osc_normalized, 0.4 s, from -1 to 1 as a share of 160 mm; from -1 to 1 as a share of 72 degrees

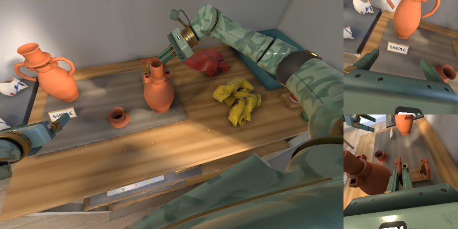R 588 -194 146, 16 81 -56, 98 -19 0, 11. L 530 211 108, 81 -15 -57, -18 -98 0, 110. Base. Camera 159 -31 489, 49 -25 -84, -45 -89 0

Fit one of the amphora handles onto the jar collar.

[-0.427, -0.174, 0.273, -0.005, 0.006, 0.009, 1.00, 0.000, 0.000, 0.000, 0.000, 0.000, 0.000, -0.99, 0.000, 0.000, 0.000]
